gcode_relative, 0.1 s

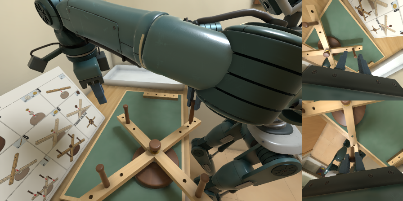R 292 157 194, -1 0 -100, 79 -62 -1, 16. L 560 242 264, -1 -20 -98, 53 -83 17, 32. Base. Camera 363 548 474, 14 -81 -57, -99 -16 -2

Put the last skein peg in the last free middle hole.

T1 G91 G1 X1.0 Y-0.4 Z-4.1 A0.0 B0.0 C0.0 S0.0
